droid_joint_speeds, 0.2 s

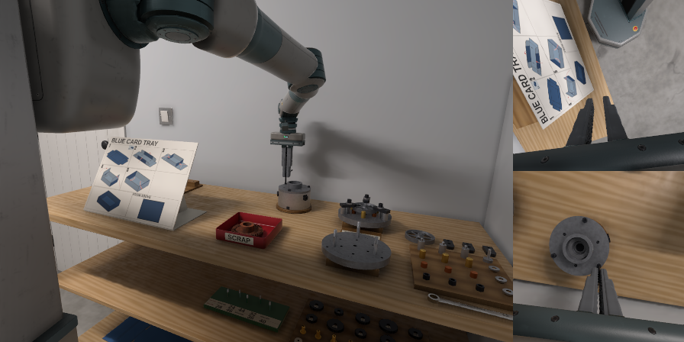R joints 82 25 -104 47 -83 72 -151, 783 -306 124, 0 0 -100, 14 99 0, 4. L joints 103 72 -90 133 101 -96 129, 425 360 368, 0 0 -100, -93 37 0, 19. Torso joints 895. Base. Camera -370 -477 390, 95 24 -21, 25 -97 1

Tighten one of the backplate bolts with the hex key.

[-0.03, -0.03, 0.00, -0.06, 0.01, -0.01, 0.01, 1.00, 0.00, 0.00, 0.00, 0.00, 0.00, 0.00, 0.00, 0.85, 0.000, 0.000, 0.000, 0.00]
